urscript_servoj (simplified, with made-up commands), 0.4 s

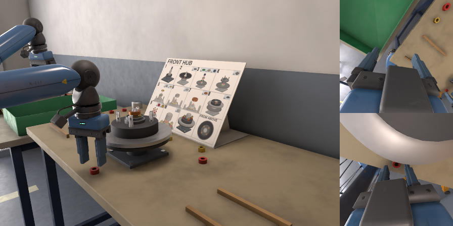R joints 1 -9 104 0 -94 -31, 378 -218 41, 0 1 -100, 51 -86 -1, 43. L joints 25 9 110 0 -110 0, 461 396 186, 14 7 -99, 43 -90 0, 94. Torso joints 837. Base. Camera 118 -850 341, 62 74 -26, 76 -65 -2
right: servoj([0.0146, -0.1641, 1.8092, 0.0077, -1.6423, -0.5455])
right: rq_move(137)
left: servoj([0.4402, 0.1492, 1.9178, -0.0046, -1.9124, -0.0030])
left: rq_move(1)
set_torso([0.837])
set_base([0.000, 0.000, 0.0000])

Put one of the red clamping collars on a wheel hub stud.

right: servoj([0.0151, -0.1592, 1.7404, 0.0078, -1.5781, -0.5464])
left: servoj([0.4398, 0.1494, 1.9164, -0.0047, -1.9112, -0.0026])
set_base([0.000, 0.000, -0.0001])
